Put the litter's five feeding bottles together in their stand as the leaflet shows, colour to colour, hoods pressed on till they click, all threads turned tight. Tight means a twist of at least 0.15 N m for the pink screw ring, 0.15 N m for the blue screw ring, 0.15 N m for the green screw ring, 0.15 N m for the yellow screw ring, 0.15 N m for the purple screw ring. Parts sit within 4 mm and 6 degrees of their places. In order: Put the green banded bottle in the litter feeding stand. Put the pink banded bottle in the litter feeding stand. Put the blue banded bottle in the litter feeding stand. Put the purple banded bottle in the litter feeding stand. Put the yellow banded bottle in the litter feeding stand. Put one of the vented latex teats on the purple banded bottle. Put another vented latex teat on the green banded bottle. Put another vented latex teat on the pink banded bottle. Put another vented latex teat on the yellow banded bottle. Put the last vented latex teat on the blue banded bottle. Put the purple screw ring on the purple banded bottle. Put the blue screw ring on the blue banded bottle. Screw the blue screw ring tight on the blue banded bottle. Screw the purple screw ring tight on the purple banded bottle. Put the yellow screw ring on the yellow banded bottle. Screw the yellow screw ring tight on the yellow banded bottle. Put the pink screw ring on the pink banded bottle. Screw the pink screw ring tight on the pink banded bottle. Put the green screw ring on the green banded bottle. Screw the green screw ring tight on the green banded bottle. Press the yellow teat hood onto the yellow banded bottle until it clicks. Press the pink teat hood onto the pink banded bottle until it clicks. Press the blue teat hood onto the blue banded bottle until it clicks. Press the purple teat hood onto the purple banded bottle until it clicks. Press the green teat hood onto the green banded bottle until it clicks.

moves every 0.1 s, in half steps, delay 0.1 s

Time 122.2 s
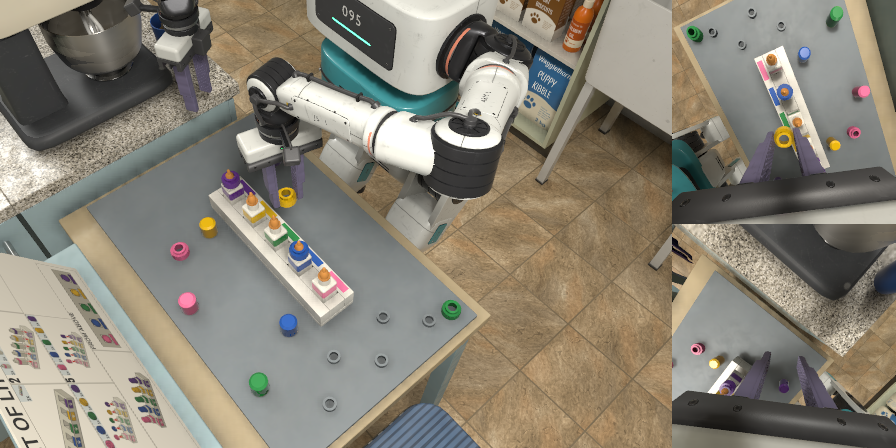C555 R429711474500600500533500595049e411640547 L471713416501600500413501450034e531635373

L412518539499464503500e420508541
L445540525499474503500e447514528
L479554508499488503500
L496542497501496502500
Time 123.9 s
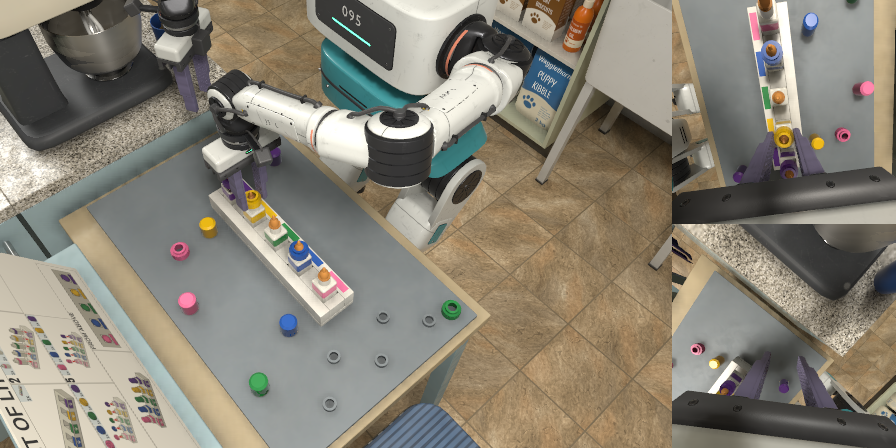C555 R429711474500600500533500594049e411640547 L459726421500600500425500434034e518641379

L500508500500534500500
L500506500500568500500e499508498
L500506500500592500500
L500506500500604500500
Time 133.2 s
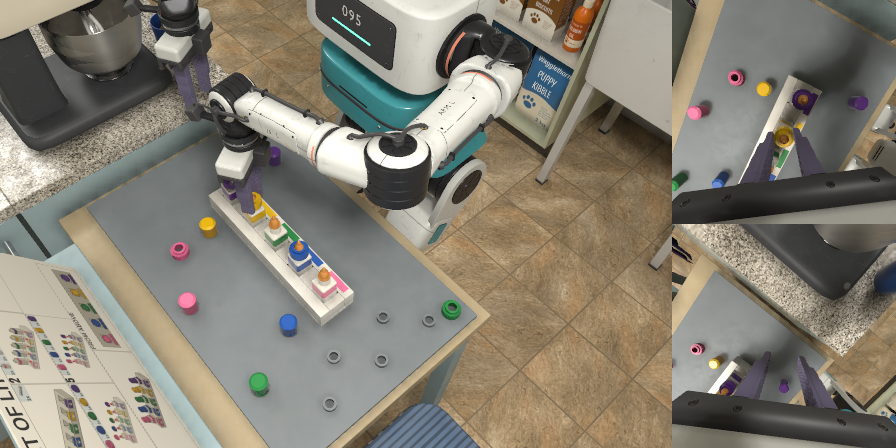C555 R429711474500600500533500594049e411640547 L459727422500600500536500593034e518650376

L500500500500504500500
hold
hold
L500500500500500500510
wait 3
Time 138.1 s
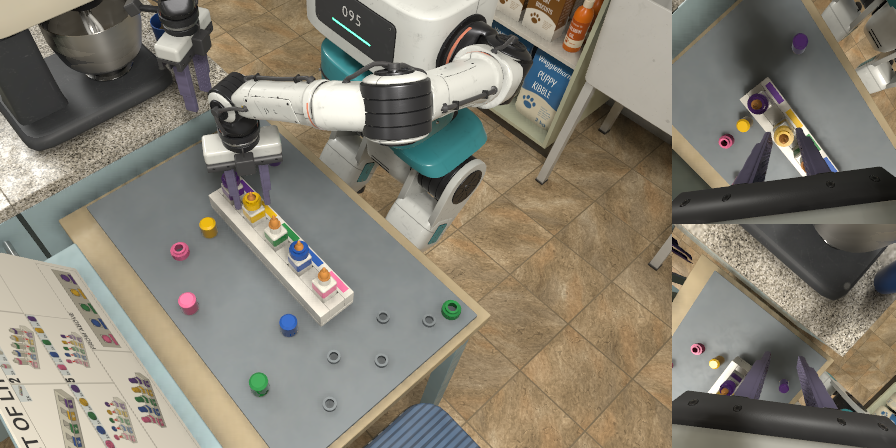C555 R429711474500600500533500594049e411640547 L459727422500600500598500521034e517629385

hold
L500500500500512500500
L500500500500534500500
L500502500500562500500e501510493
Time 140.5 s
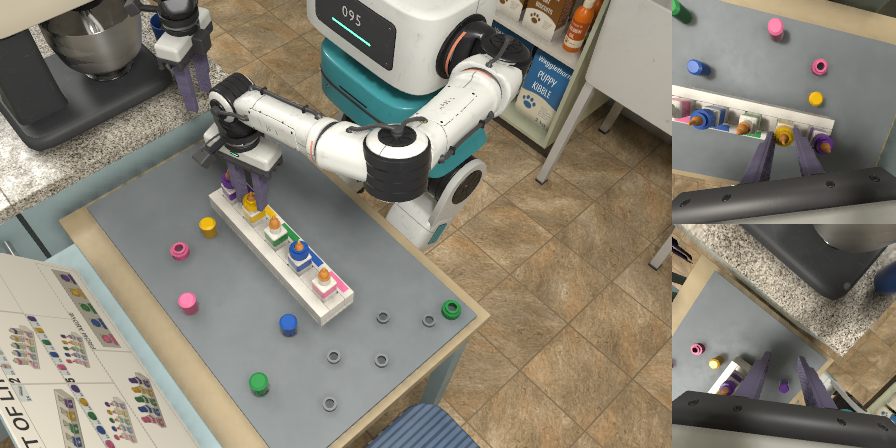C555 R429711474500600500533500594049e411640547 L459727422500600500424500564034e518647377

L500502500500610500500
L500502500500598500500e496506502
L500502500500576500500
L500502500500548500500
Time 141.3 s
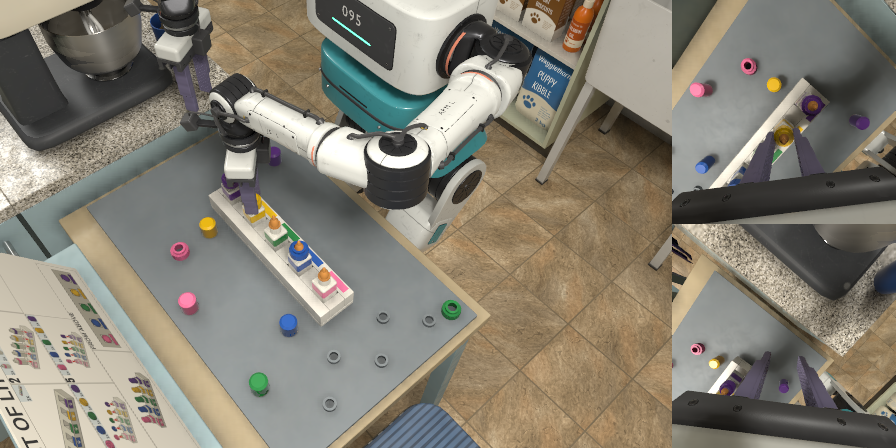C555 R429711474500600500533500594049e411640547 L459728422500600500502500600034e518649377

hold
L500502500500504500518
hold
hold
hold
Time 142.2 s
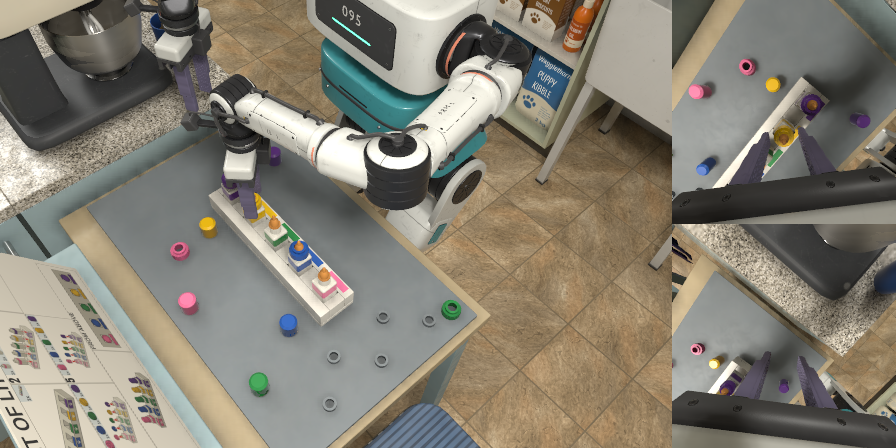C555 R429711474500600500533500594049e411640547 L459727422500600500504500600052e518649376

L492442497500498500500
L480430492500492500500
L459444484500486500500e483472520
L432476475499484498500e464488531
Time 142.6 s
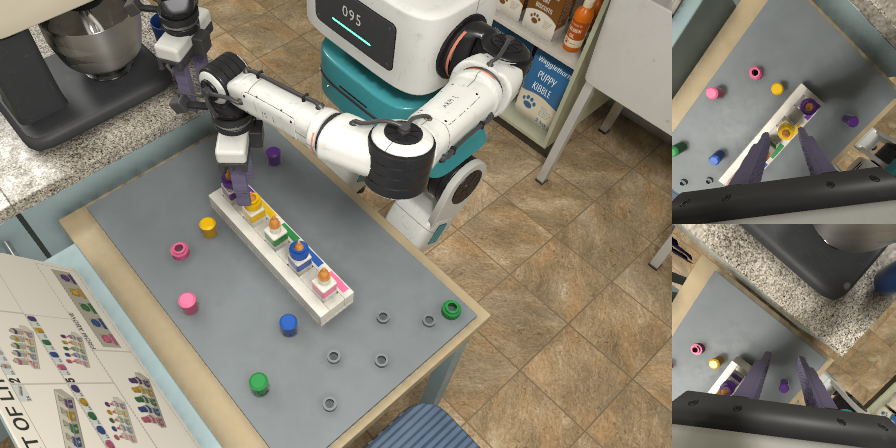C555 R429711474500600500533500594049e411640547 L454714420499600500498500600052e517643379

L418510469499482498500e453510536
L417532467500482500500e453524536
L424550468498482501500
L432562471499480503500
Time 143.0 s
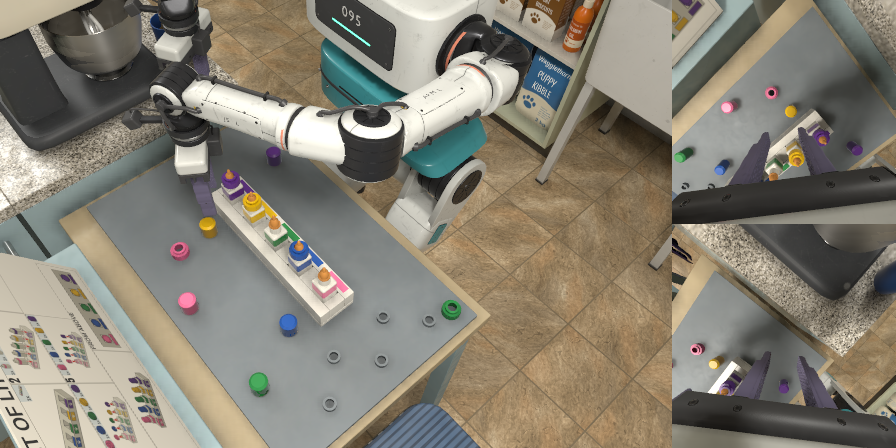C555 R429711474500600500533500594049e411640547 L435721413501600500483500599052e507648387

L439572474499480503500
L441576475499482503500
L450570480499482503500
L463560484496480502500
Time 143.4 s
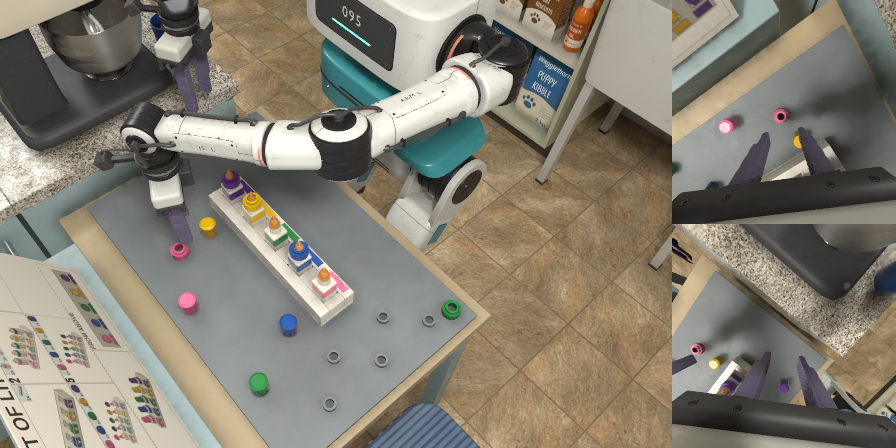C555 R429711474500600500533500594049e411640547 L425734409501600501471499596052e498659396

L478542491496486502500
L489520496499494503500
hold
hold
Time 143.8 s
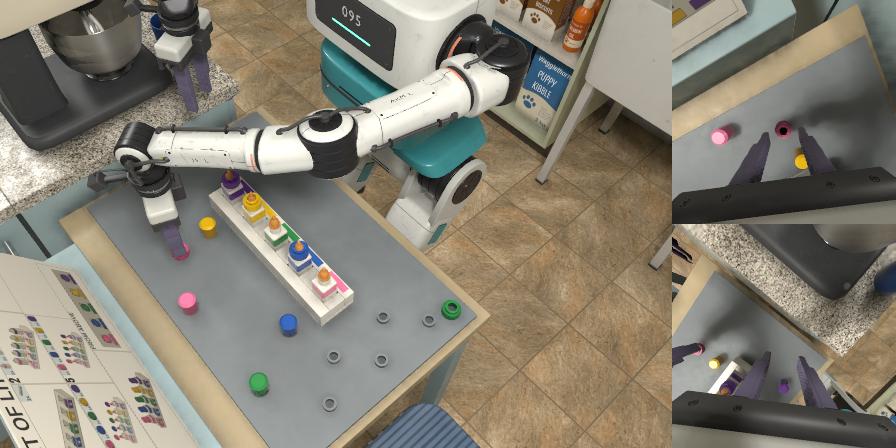C555 R429711474500600500533500594049e411640547 L422739407500600501464500593052e496662400

hold
L500514500
L500526500
L500534500
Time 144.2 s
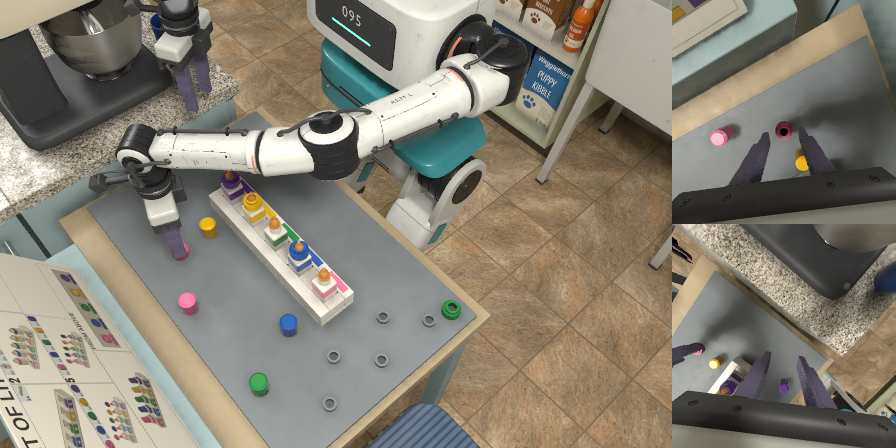C555 R429711474500600500533500594049e411640547 L422742407500600500464500593052e496664400

L500536500e495516507
L500530500e495512507
L500522500e495510504
L500512500e500504500
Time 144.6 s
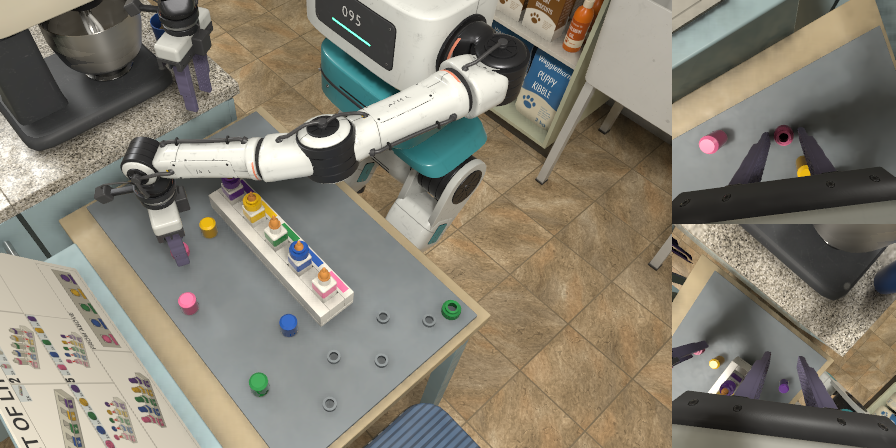C555 R429711474500600500533500594049e411640547 L422749407500600500464500593052e495667402

hold
L499498498
hold
L500500500500500500460
L500500500500500500460
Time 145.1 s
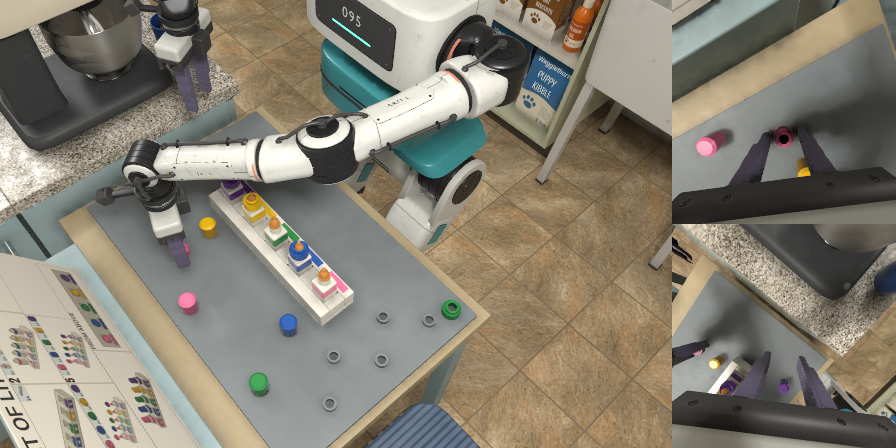C555 R429711474500600500533500594049e411640547 L422749407500600500464500593052e495667401

L500500500500500500460
hold
L500500500500500500466
hold
L500496500500498500500
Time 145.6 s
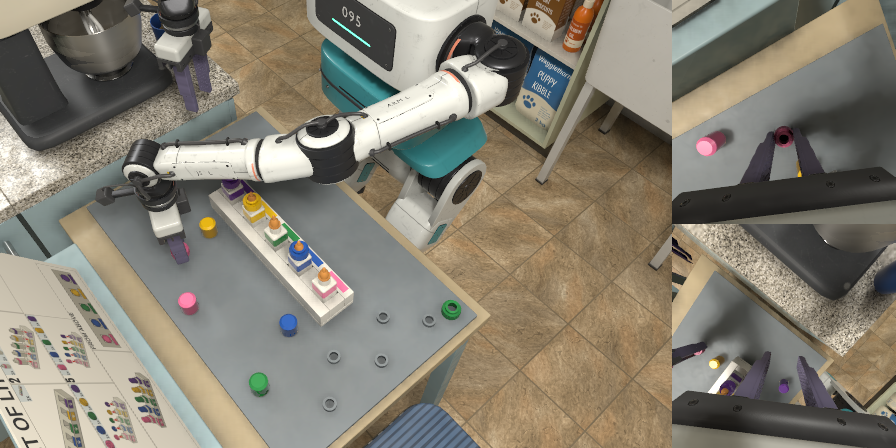C555 R429711474500600500533500594049e411640547 L422749407500600500464500593033e495667401

L502470499500492500500
L507440496500484500500
L529422490500474500500
L550416484502466499500
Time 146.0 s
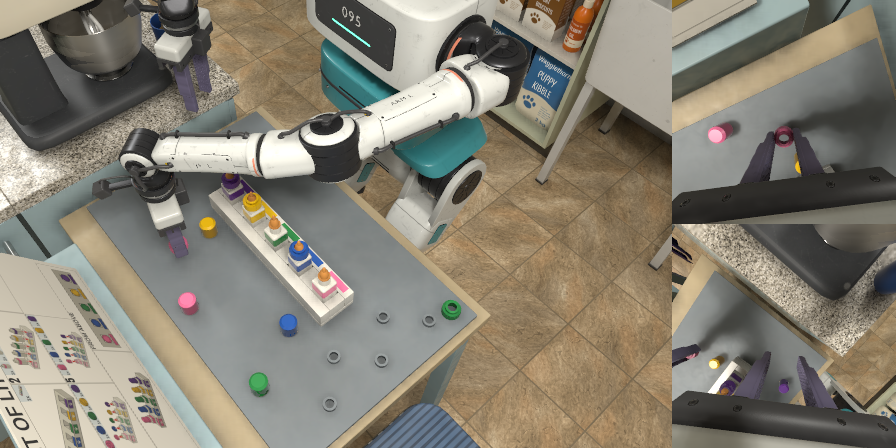C555 R429711474500600500533500594049e411640547 L426736406499600499451500587033e499660396

L570422475501464497500e561442430
L583432470501462497500e570446430
L590440470501462497500e579450435
L592442469501462497500e579458443
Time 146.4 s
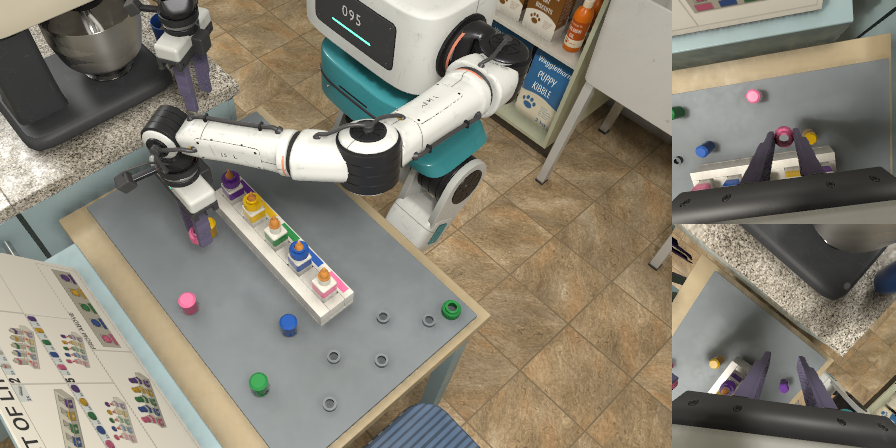C555 R429711474500600500533500594049e411639547 L443721399499600499428500570033e514648380

L595450467501460497500e586464449
L599460465501460497500e591474453
L602476463503462496500e595484458
L606488462503462496500e601486464
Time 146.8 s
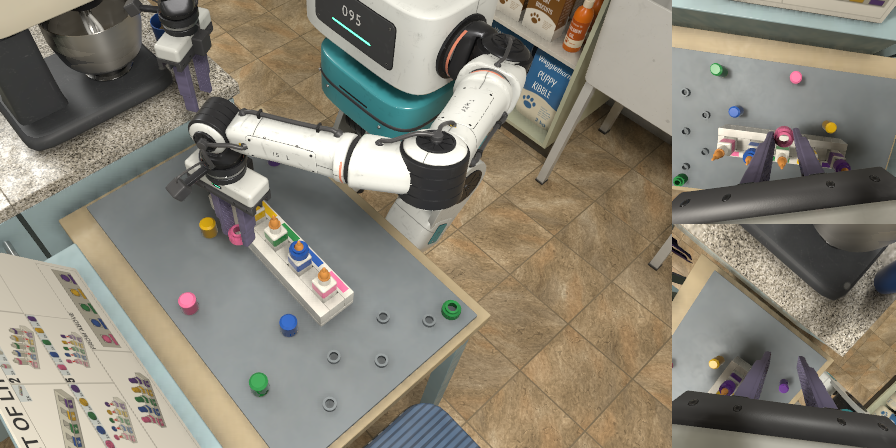C555 R429711474500600500533500594049e411640547 L462714392499600500413499549033e534642369

L608496461501462497500
L607500463501462497500
L607508463501462497500
L599512465501458497500
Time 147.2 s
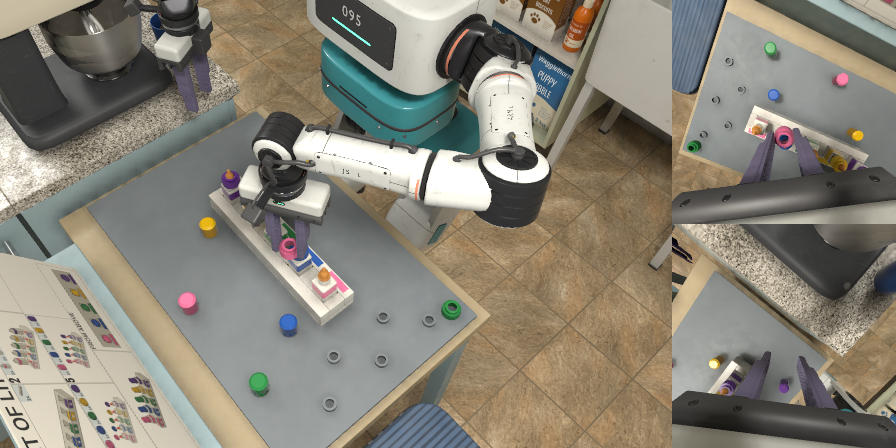C555 R429711474500600500533500594049e411640547 L485714384499600500403499522033e558643364

L560510477501442497500e564502498
L521504492501426497500
L502500499499420498500
L500506500499424498500
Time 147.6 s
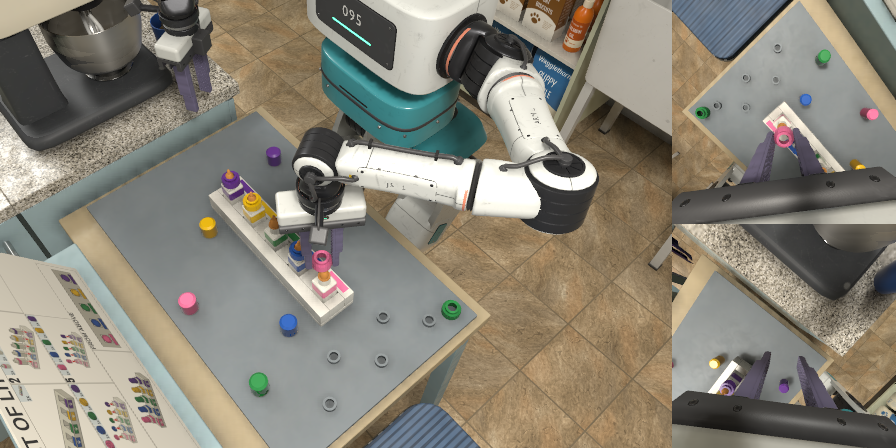C555 R429711474500600500533500594049e411640547 L492715381500600500404500472033e566643363

L504530498500448500500
L505552497500476500500
L506544499500492500500
L503520501e502502499
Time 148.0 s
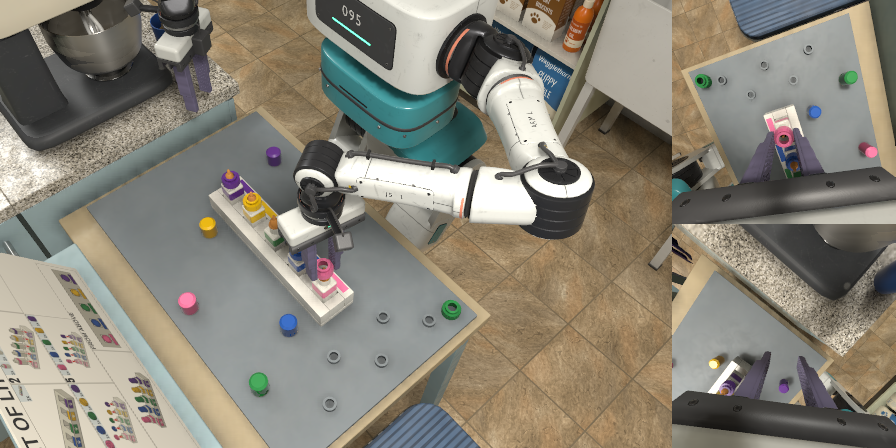C555 R429711474500600500533500594049e411640547 L493723381500600500414500449033e566646363

L500506500e498496501
hold
hold
hold
L500502500
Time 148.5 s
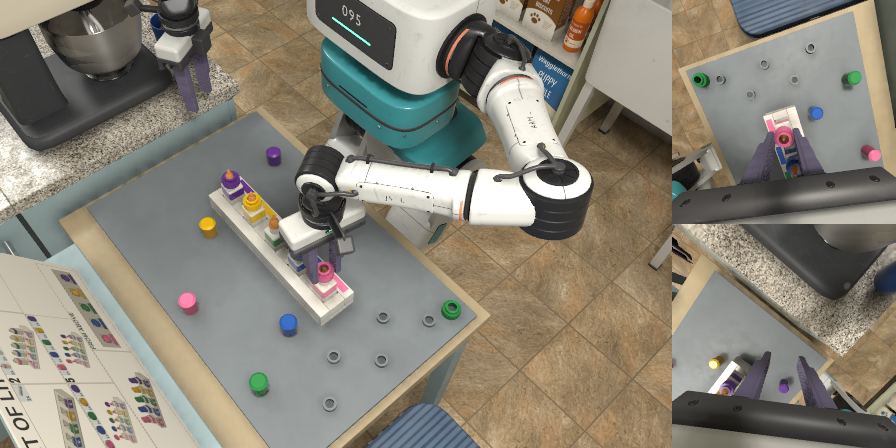C555 R429711474500600500533500594049e411639547 L493723381500600500414500449033e566646363

L500504500
L500506500
L500506500
L500508500
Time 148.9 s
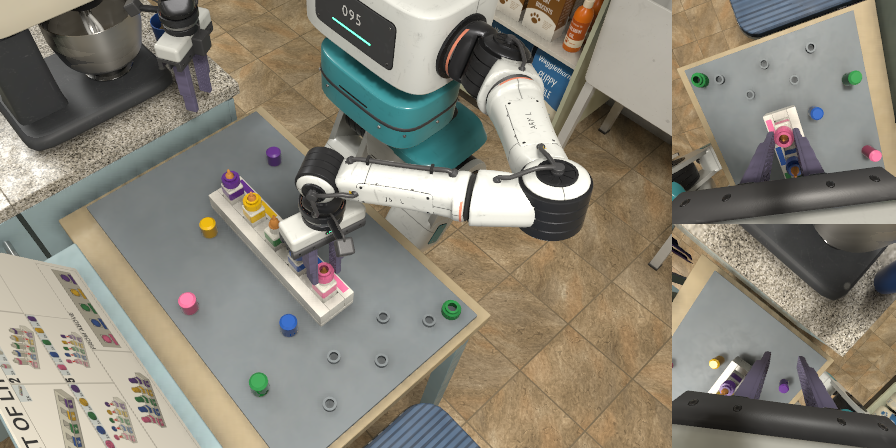C555 R429711474500600500533500594049e411639547 L493725381500600500414500449033e566646363

L500508500
L500510500
L500512500500504500500
L500508500500526500500
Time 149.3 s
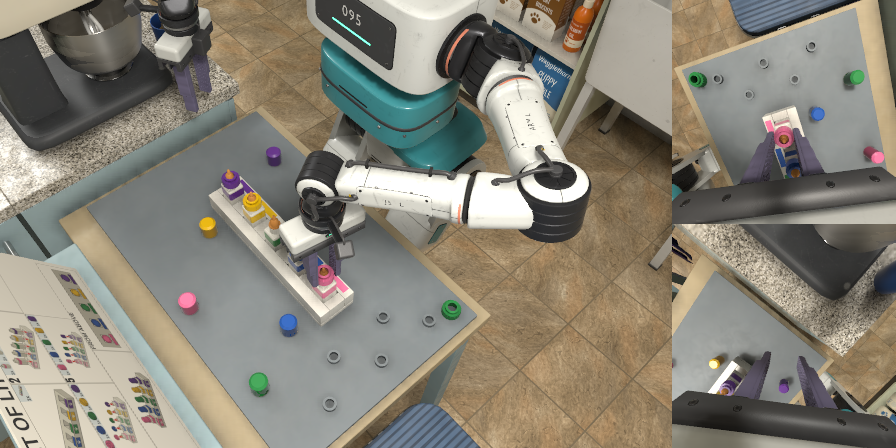C555 R429711474500600500533500594049e411639547 L493726381500600500414500450033e565647363

L500506500500552500500
L500506500500580500500e500502500
L500506500500600500500
L500506500500610500500
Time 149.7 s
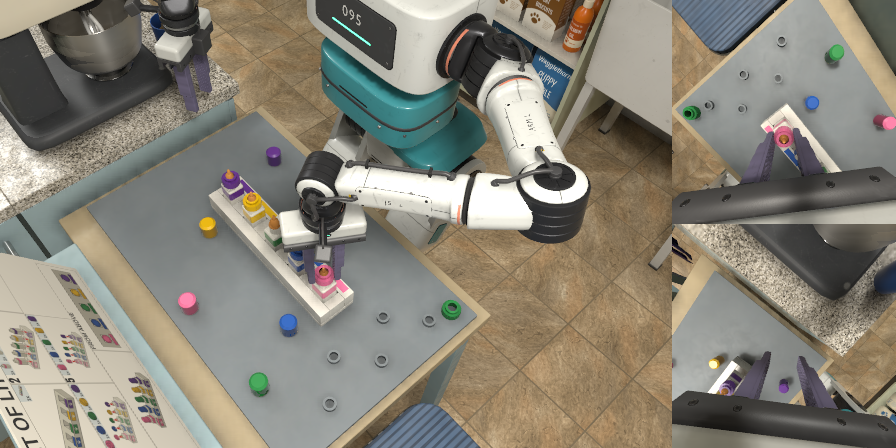C555 R429711475500600500533500594049e411640547 L493726381500600499400500502033e565647362

L502506499502612499500e502506499
L502506499502612499500
L500506500500612500500
L500506500500612500500e502502499
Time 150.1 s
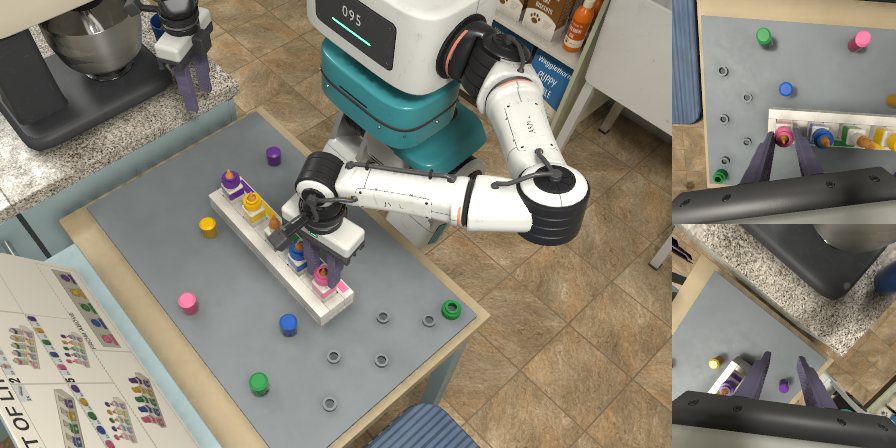C555 R429711474500600500533500594049e411640547 L493726381500600500435500576033e565649362

L500506500500608500500
L500506500500592500500
L502506499500570500500
L502506499502538499500
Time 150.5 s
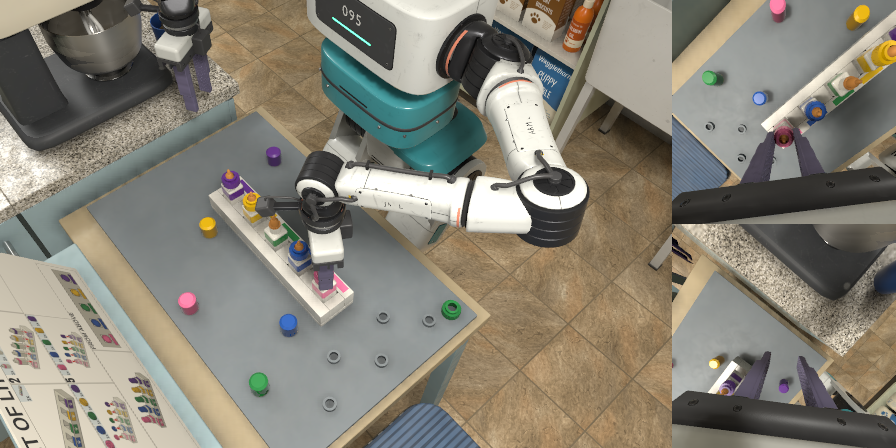C555 R429711474500600500533500594049e411640547 L493727381500600500497500600033e566649362

L500506500500514500500
hold
L500506500500500500500
L500506500502500499511
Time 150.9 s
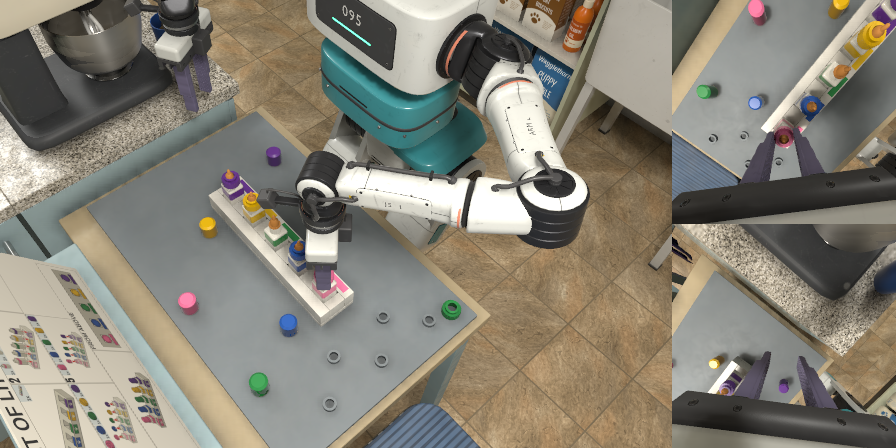C555 R429711474500600500533500594049e411640547 L493727381500600500502500600033e566650362

hold
L500506500500500500500
hold
hold
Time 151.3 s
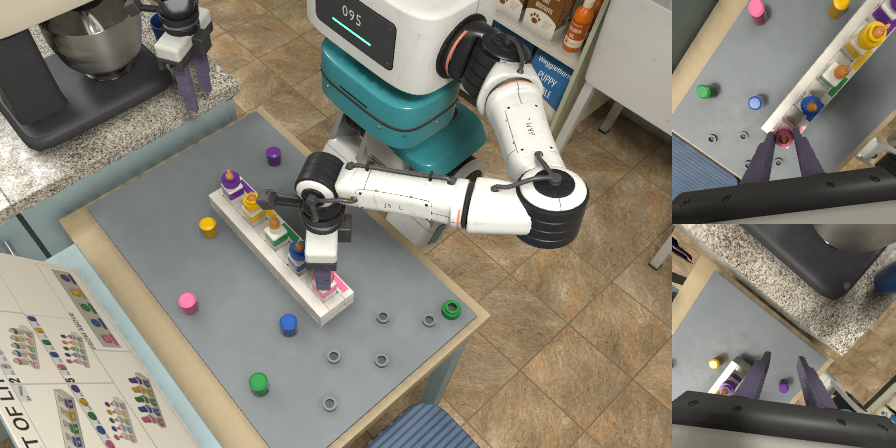C555 R429711474500600500533500594049e411640547 L493727381500600500502500600044e565650362

hold
L500498500500494500500
L500498500500466500500e503490501
L500498500500432500500
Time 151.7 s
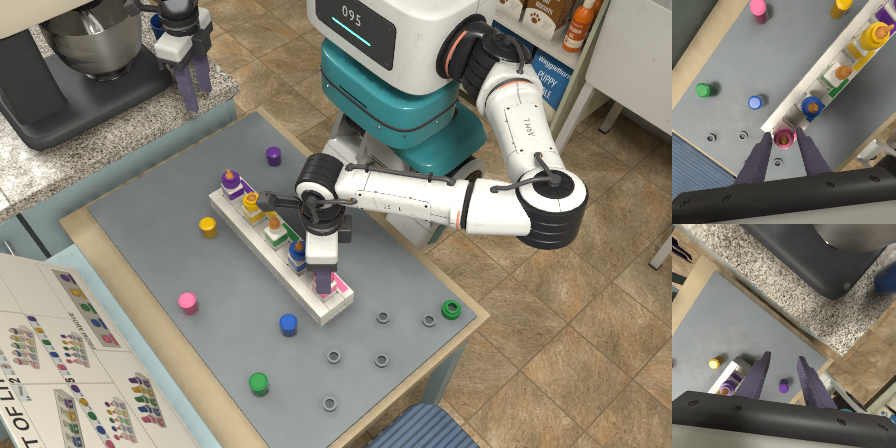C555 R429711474500600500533500594049e411640547 L493727381500600500491500600044e565649362

L500498500500408500500
L500500500500396500500
L500500500500392500500e498496501
L500498500500390500500
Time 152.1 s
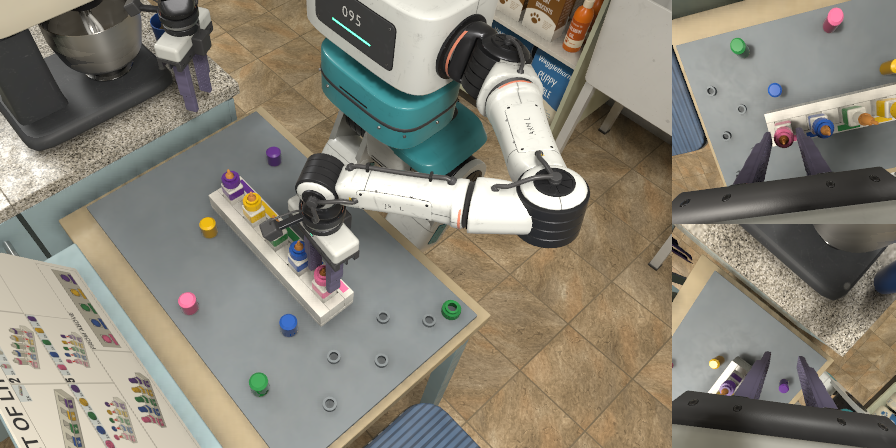C555 R429711474500600500533500594049e411640547 L494727381500600501426500567044e566649362

L500498500498390501500e501488502
L502500499499390498500
L500498500500390500500
L500500500500388500500
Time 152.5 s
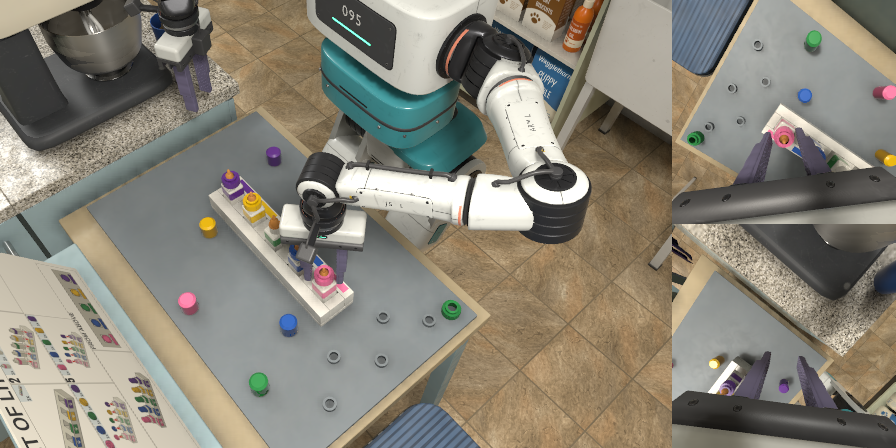C555 R429711474500600500533500594049e411640547 L494727381500600500402500480044e566647362

L500500500500390500500e496492502
L500498500500390500500
L500498500500390500500
L500500500500390500500e498494501
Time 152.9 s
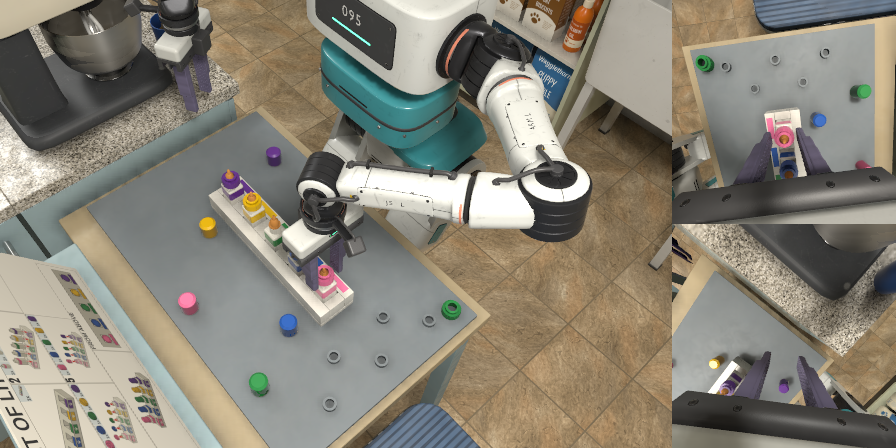C555 R429711474500600500533500594049e411639547 L494726381500600500440500420044e566647363

L500500500500390500500
L500500500500390500500
L500500500502388499500e496494502
L500500500502388499500
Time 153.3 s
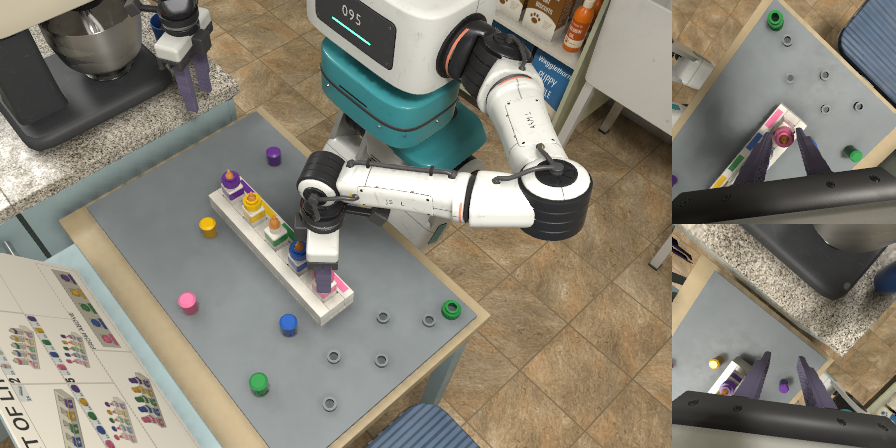C555 R429711474500600500533500594049e411640547 L494726381500600500520500402044e565645363

L500500500500390500500
L500500500500390500500e496494502
L500500500500390500500
L500500500500390500500
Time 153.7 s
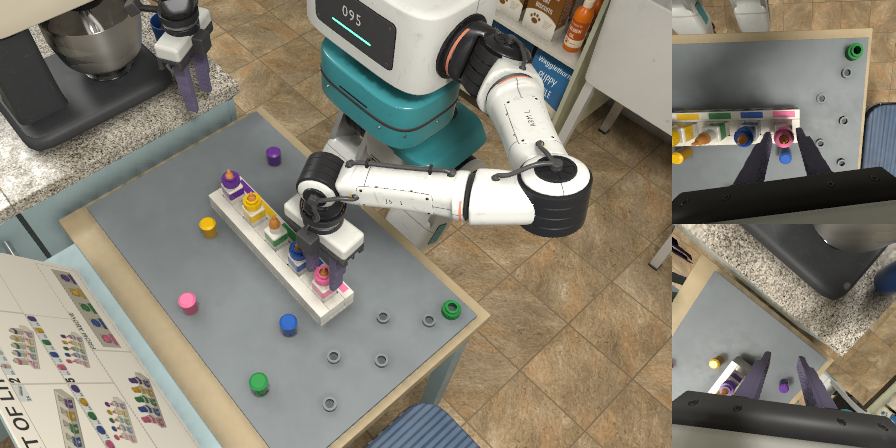C555 R429711474500600500533500594049e411640547 L494726381500600500586500449044e565644363

L500500500500390500500e496494502
L500500500500390500500
L500500500500390500500e501490502
L500500500500392500500
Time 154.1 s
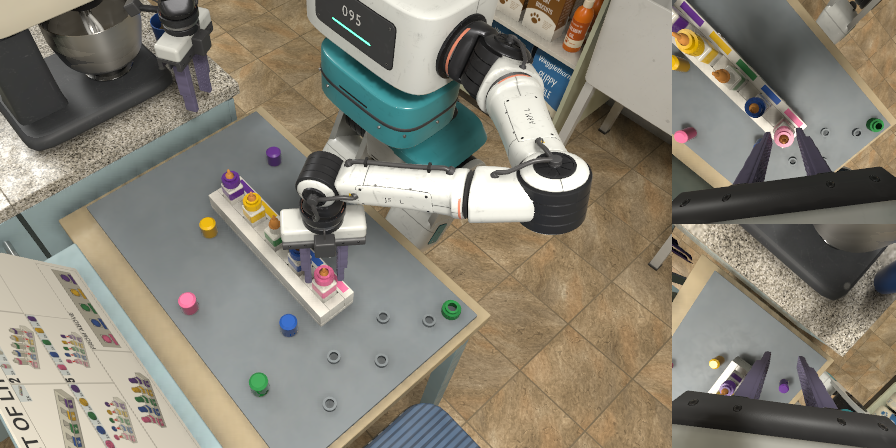C555 R429711474500600500533500594049e411640547 L494726381500600500596500529044e565643363

L500500500500402500500
L500500500500418500500e496494502
L500500500500450500500
hold
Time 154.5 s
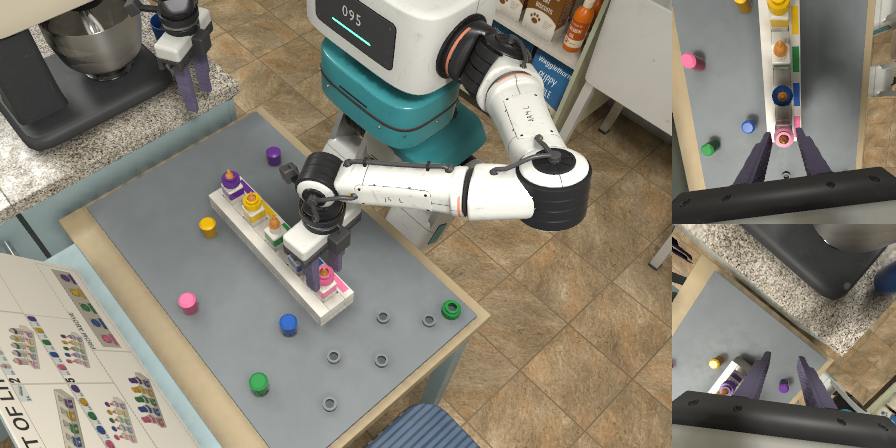C555 R429711474500600500533500594049e411639547 L494726381500600500564500577044e564641364

hold
hold
L500500500500500500460
L500500500500500500460
L500500500500500500460
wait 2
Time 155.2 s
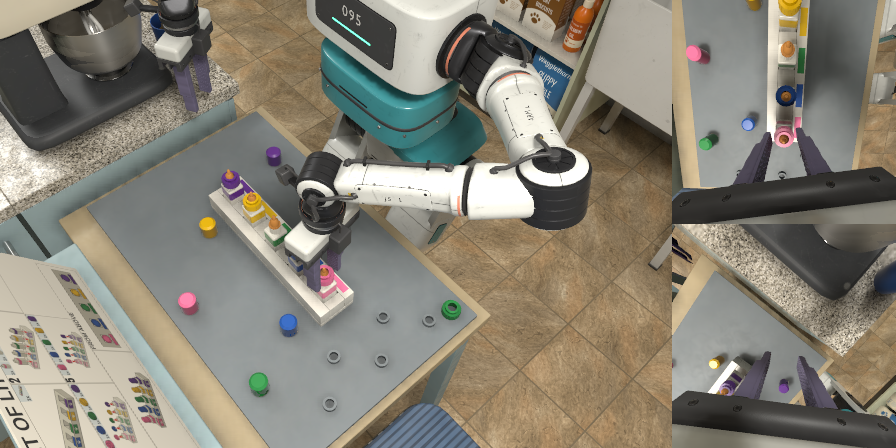C555 R429711474500600500533500594049e411639547 L494726381500600500563500578038e564642364

L500500500500500500490
L500500500500518500490
L500500500500552500490
L500500500500582500500
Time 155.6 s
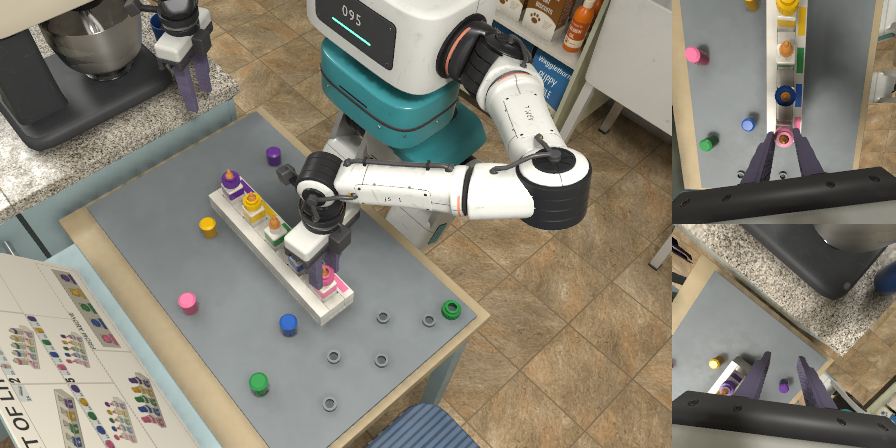C555 R429711474500600500533500594049e411639547 L494726381500600500571500571033e565642363

L500500500500598500500e502502499
L500500500501606502500
L500500500500610500500
L500502500500612500500e500502500
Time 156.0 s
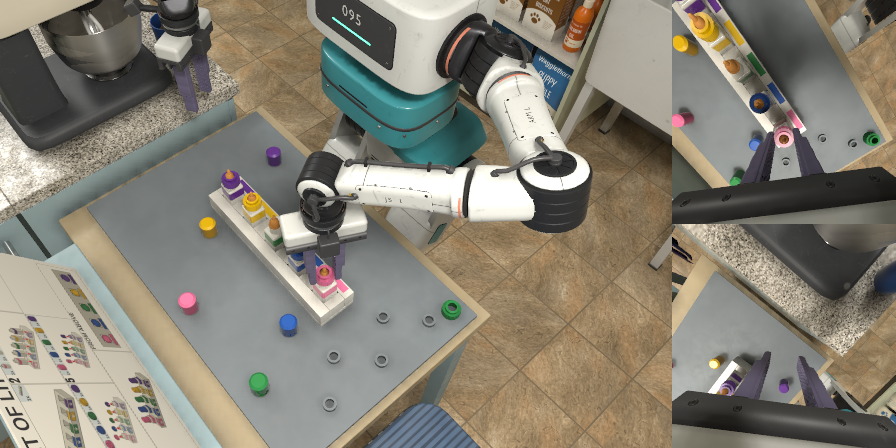C555 R429711474500600500533500594049e411639547 L494726381500600500600500493033e565644363

L500502500500612500500
L500500500500610500500
L500500500500610500500
L500500500500610500500e502504499
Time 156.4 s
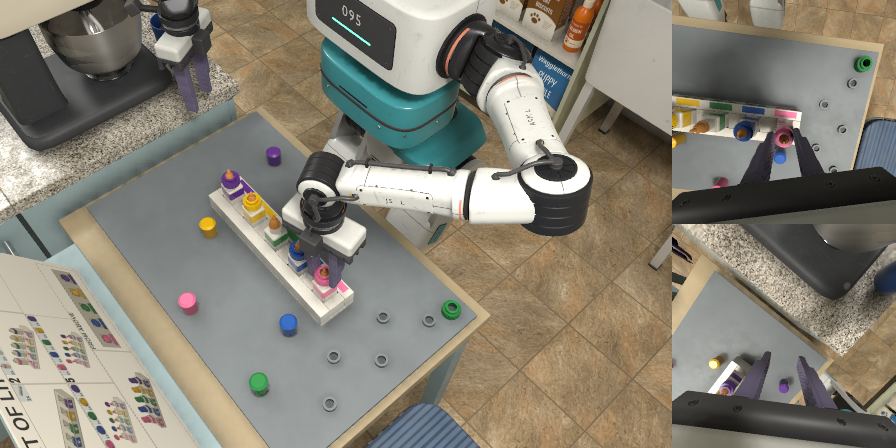C555 R429711474500600500533500594049e411640547 L494727381500600500570500428033e566645363

L500500500500610500500
L500500500500610500500
L500502500500610500500e500500500
L500502500500610500500
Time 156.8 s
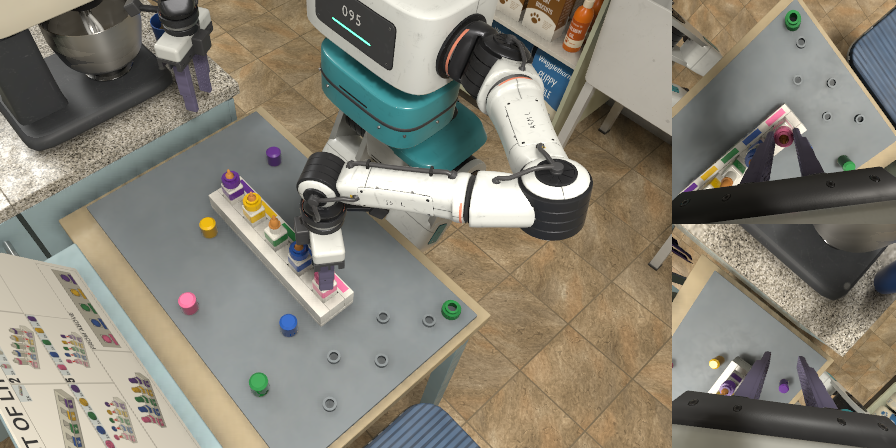C555 R429711474500600500533500594049e411640547 L494727381500600500484500401033e566646363

L500500500500612500500
L500500500500612500500
L500500500500610500500e502502499
L499500498500610500500
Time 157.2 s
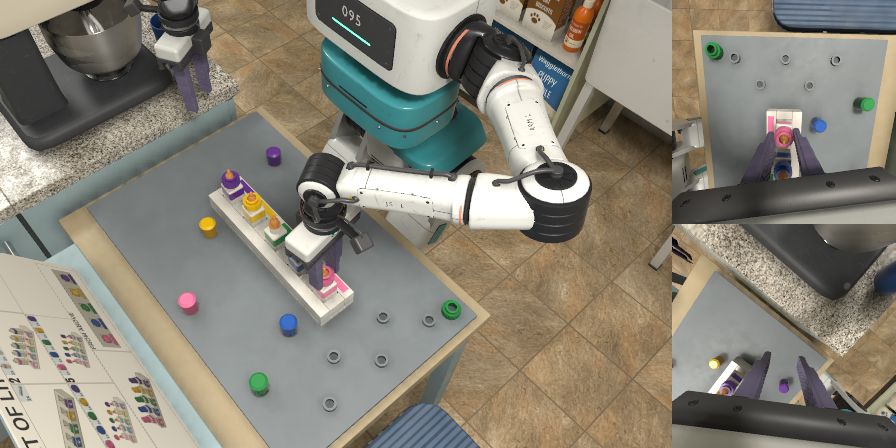C555 R429711474500600500533500594049e411640547 L494727381500600500416500446033e566647362

L499500498500610500500
L500502500500610500500e502502499
L500502500498610501500
L500500500498612501500
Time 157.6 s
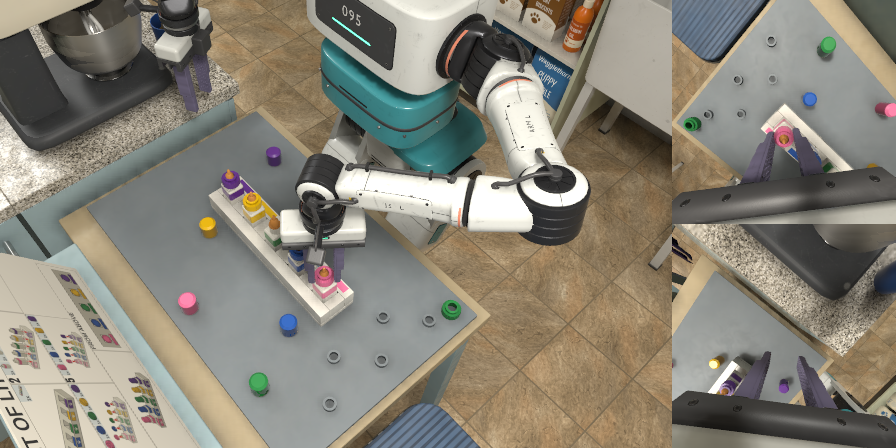C555 R429711474500600500533500594049e411640547 L494727381500600500401500516033e566648362

L499500498500612500500e502502499
L499502498500610500500
L500500500500610500500
L500500500500604500500e502502499
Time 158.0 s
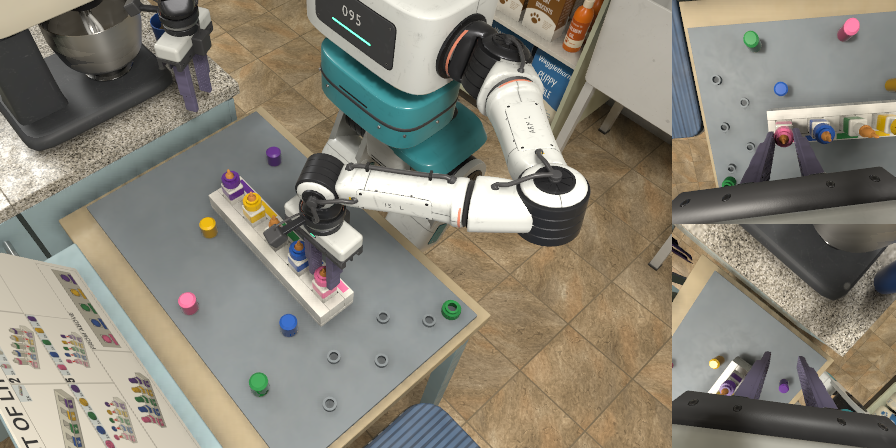C555 R429711474500600500533500594049e411639547 L494727381500600500455500589033e565649362

L499500498501592502500
L500500500500566500500
L500500500500532500500
hold
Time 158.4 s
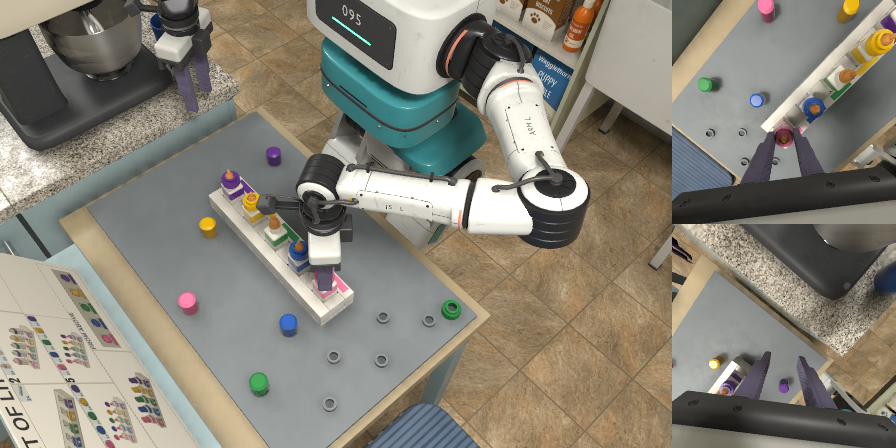C555 R429711474500600500533500594049e411639547 L494727381500600500501500600033e566650362

hold
L500500500500500500511
hold
hold
hold
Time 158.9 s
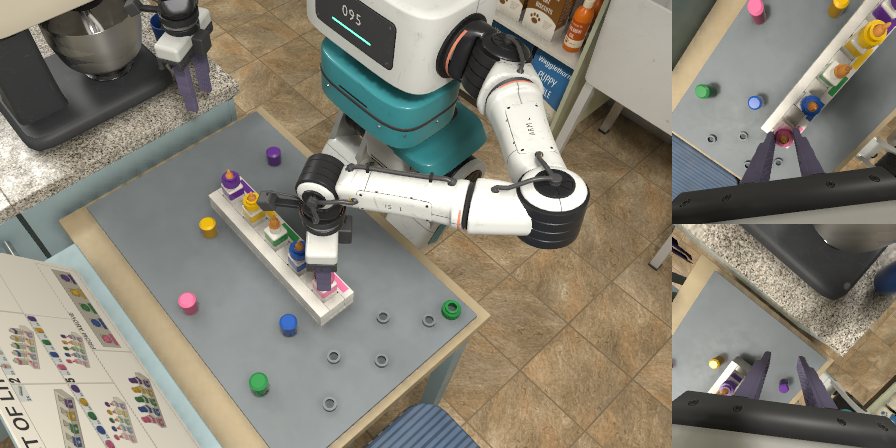C555 R429711474500600500533500594049e411639547 L494727381500600500503500600043e566650362

hold
hold
L500500500500494500500
L500500500500464500500
L500500500500432500500e503492501
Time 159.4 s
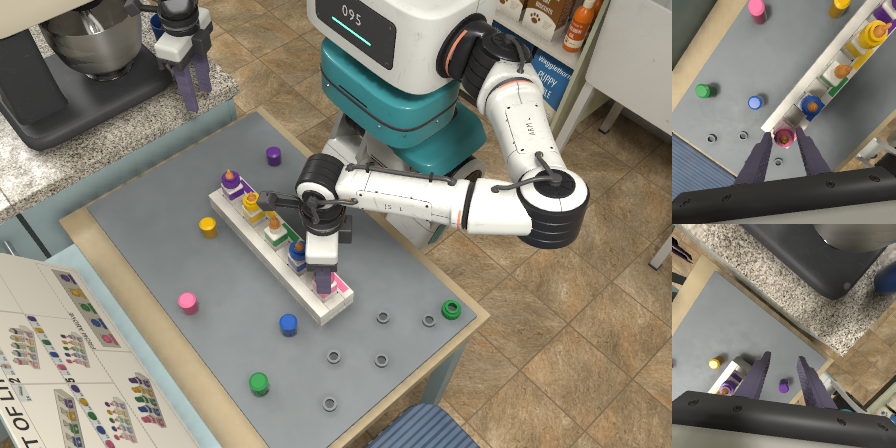C555 R429711474500600500533500594049e411639547 L494727381500600500497500600044e566650362

L500500500498410501500
L498500501498396501500
L500502500500390500500e498496501
L500500500500390500500
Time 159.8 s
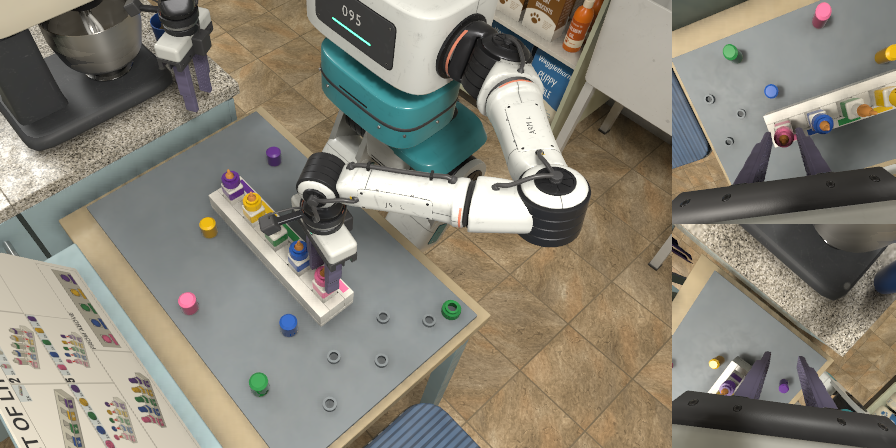C555 R429711474500600500533500594049e411640547 L494727381500600500426500567044e566648362

L500498500500390500500
L500500500500390500500e498494501
L500502500500390500500
L500500500500390500500
